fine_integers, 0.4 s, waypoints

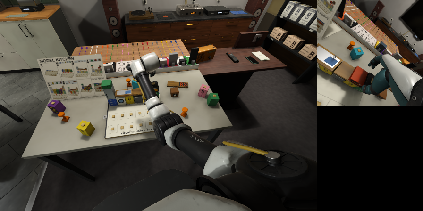R 662 -227 169, 0 -1 -100, 97 -24 0, 63, tips 15 7 124, 23 86 125, 7 86 125, -10 41 63, -21 39 56. Base. Head -24 50. Camera 63 -32 695, 58 -26 -77, -41 -91 0
66169,-22727,16909,24702,19325,-69,6328,1465,735,12439,2346,8561,12529,677,8566,12524,-1001,4060,6289,-2142,3918,5583,0,0,0,-4218,8781

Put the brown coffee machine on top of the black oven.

64310,-31757,16909,24812,19251,-11,6285,1469,754,12441,2318,8565,12532,678,8537,12522,-1007,4007,6570,-2163,3906,5817,15,-26,-1,-4182,8778
